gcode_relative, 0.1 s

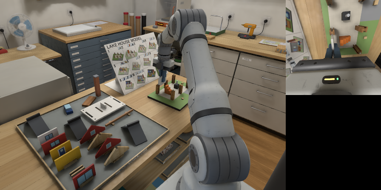R 601 -399 89, 0 0 -100, -99 -15 0, 5. Base. Camera -56 345 585, 63 -57 -52, -67 -74 1

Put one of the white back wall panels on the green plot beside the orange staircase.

G91 G1 X0.1 Y0.0 Z-2.4 A0.0 B0.0 C0.0 S0.2
